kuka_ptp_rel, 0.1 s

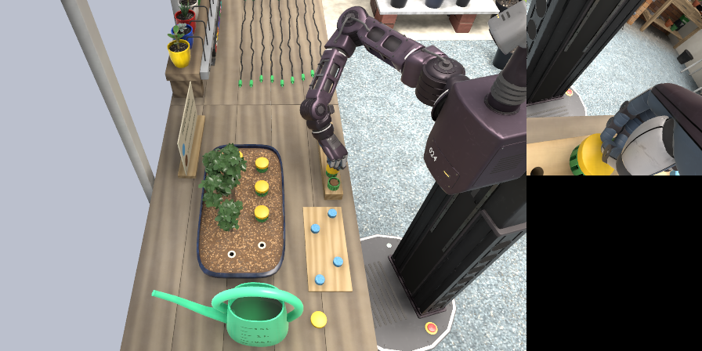R joints 86 78 -124 120 112 -54 -97, 258 -240 85, 0 0 -100, -51 86 0, 0, tips 14 39 99, 19 48 103, 5 49 102, -8 34 54, -18 33 49. Torso joints 721. Base. Camera 670 446 1060, -15 -58 -80, -97 26 -1

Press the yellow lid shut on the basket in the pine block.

PTP_REL {A1 -0.56, A2 -0.33, A3 -0.13, A4 -0.38, A5 -0.04, A6 0.57, A7 -0.36}
GRIP(6.8)
SET_thumb({thumb_x -1.8, thumb_y -19.0, thumb_z 6.0})
SET_index({index_x 1.9, index_y 7.8, index_z 1.5})
SET_middle({middle_x 0.6, middle_y 7.4, middle_z 2.3})
SET_ring({ring_x 0.0, ring_y 0.3, ring_z 1.5})
SET_little({little_x -0.3, little_y 0.0, little_z 1.9})
